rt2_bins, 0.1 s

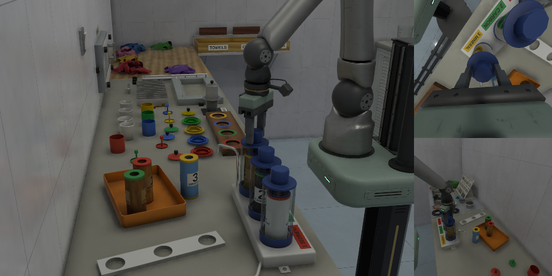R 351 92 211, 0 0 -100, 66 75 0, 52. Base. Camera 635 1209 660, -12 -92 -37, -99 13 0

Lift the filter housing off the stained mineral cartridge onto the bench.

0 128 128 128 128 128 121 134 128 128 128
